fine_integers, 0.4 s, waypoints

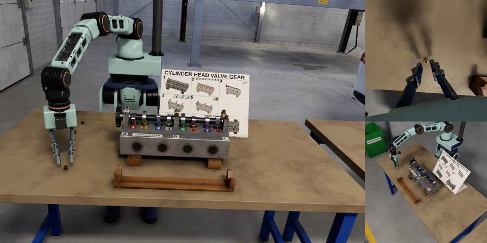R 697 -148 851, 0 0 -100, -34 94 0, 27. Base. Camera 1587 178 1387, -92 7 -39, 5 100 7
69721,-14810,85140,5334,-30919,6,2668,0,0,0

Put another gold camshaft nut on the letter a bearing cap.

69609,-14843,82556,5116,-30944,-1,1969,0,4,1
